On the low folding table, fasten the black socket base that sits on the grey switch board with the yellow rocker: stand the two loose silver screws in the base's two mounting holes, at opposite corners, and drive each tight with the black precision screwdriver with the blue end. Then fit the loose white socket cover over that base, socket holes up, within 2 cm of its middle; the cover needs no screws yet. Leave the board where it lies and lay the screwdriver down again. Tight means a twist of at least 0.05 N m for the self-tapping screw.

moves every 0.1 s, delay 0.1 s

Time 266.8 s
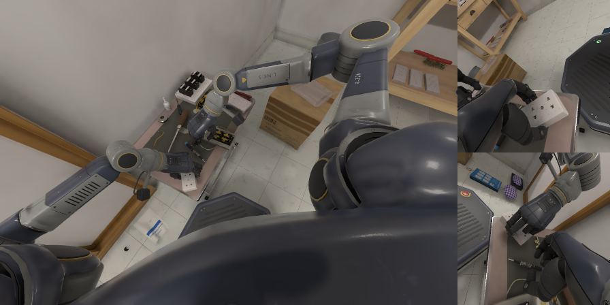C564 R482622323500600500412500453012t518528606i517567608m506543574r490541566l479539559e579544330 L464637297500600500404500470046t515485624i524424625m507424625r490458556l478458551e382589243

R549484500500522500500e556485463 L524475537500480500500
R551488501499523500500e558500456 L525484540500478500500
R550488501499523500500e552498450 L527494543501476500500
R550488501500524499500e545490444 L528501545501475500500
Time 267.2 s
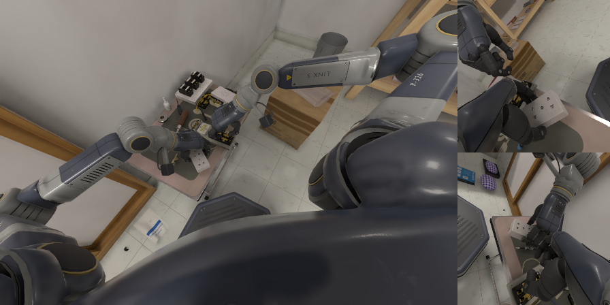C564 R503615323499600500401499485012t518528606i517567608m506543574r490541566l479539559e603540310 L475628314500600499418499442046t515485624i524424625m507424625r490458556l478458551e389590263

R550488500500524499500e538491439 L528503545501475500500
R542490500500519499500e527494447 L528504544501475500500
R530493500500513500500e516494460 L527504543501476500500
R516497500500507500500e507496479 L521509535501481500500
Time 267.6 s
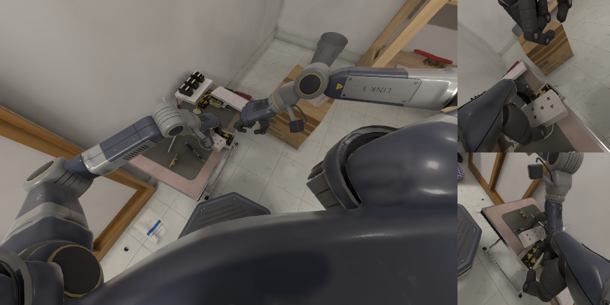C564 R522610323500600500401500516012t518528606i517566608m506543574r490541566l479539559e615537287 L487629334500600499445499416046t515485624i524424625m507424625r490458556l478458551e405591281

R505499500500503499500e501498495 L513514523501487500500
Re499499502 L505516511501493500500
L501514503
L499508499
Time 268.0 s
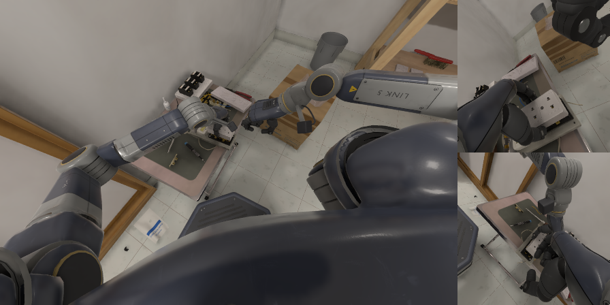C564 R525610323500600500402500521012t518528606i517566608m506543574r490541566l479539559e616536285 L493634343500600499460499408046t515485624i524424625m507424625r490458556l478458551e412593284

L499503499
hold
hold
L500502499
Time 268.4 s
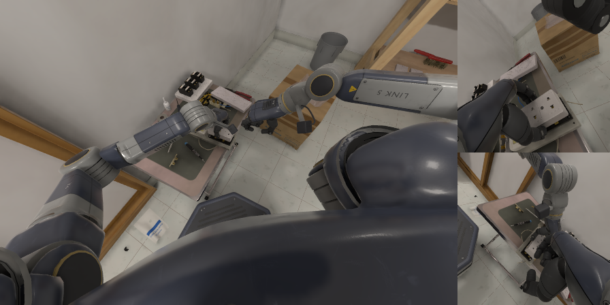C564 R525610323500600500402500521012t518528606i517566608m506543574r490541566l479539559e616536285 L492636343500600500460500408046t515485624i524424625m507424625r490458556l478458551e412594283

L500504500
L500506500499499500500
L500508500
L500508500
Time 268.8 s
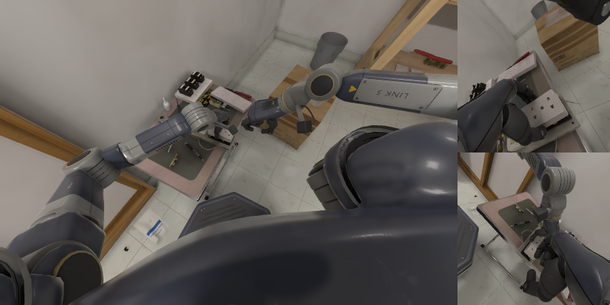C564 R525610324500600500402500521012t518528606i517566608m506543574r490541566l479539559e616536285 L493639343500600499461499408046t515485624i524424625m507424625r490458556l478458551e413595283

L499507500
L499505499
L499503499
hold
